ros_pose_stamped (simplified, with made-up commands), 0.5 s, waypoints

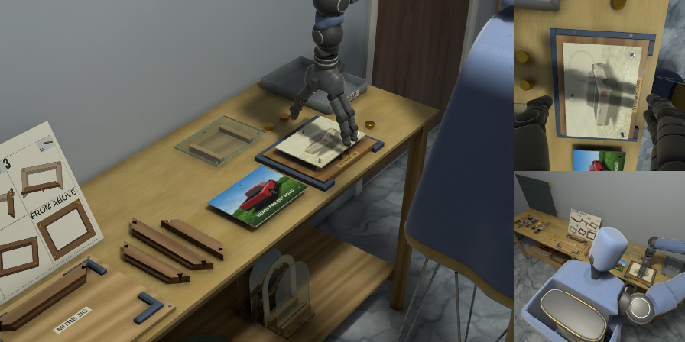R 622 -184 89, 1 0 -100, -100 -1 -1, 152, tips 0 -92 177, 15 90 178, -15 90 178. Base. Camera -495 1402 1253, 53 -63 -56, -76 -65 0
pose: {position: {x: 0.6217, y: -0.1836, z: 0.0892}, orientation: {x: -0.712, y: 0.702, z: -0.004, w: 0.003}}
gripper: {position: 0.1523}
thumb: {thumb_x: 0.0000, thumb_y: -0.0922, thumb_z: 0.1765}
index: {index_x: 0.0152, index_y: 0.0904, index_z: 0.1782}
middle: {middle_x: -0.0152, middle_y: 0.0904, middle_z: 0.1780}
base: {forward: 0.0000, left: 0.0000, turn_left: 0.000}

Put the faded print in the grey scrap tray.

pose: {position: {x: 0.6212, y: -0.1836, z: 0.0477}, orientation: {x: -0.713, y: 0.701, z: 0.010, w: -0.008}}
thumb: {thumb_x: 0.0000, thumb_y: -0.0926, thumb_z: 0.1766}
